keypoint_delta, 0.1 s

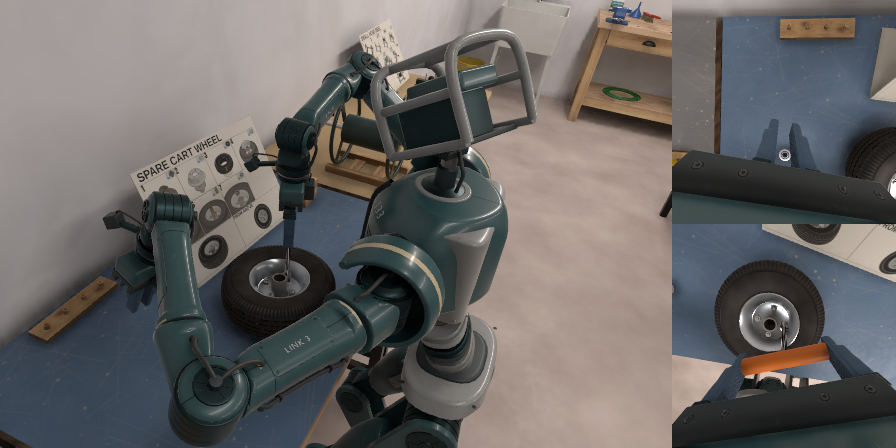R -37 634 909, -1 100 0, -3 0 100, 100. L -279 652 672, -33 94 5, 54 14 83, 17. Base. Camera 844, 6 56 83, 100 -10 0

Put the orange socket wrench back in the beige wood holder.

R501501500493500510507500490 L500500500 B500500500
